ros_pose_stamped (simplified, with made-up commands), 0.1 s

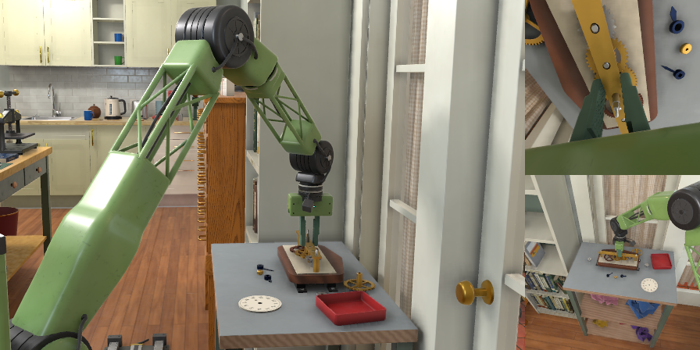R 852 79 79, 0 0 -100, -76 65 0, 22. Base. Camera -353 -889 526, 72 68 -16, 69 -72 1
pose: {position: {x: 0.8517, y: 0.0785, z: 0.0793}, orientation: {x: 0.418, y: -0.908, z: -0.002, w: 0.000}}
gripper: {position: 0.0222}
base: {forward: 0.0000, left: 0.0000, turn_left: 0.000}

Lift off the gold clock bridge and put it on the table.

pose: {position: {x: 0.8517, y: 0.0785, z: 0.0828}, orientation: {x: 0.418, y: -0.908, z: -0.002, w: 0.000}}
gripper: {position: 0.0084}
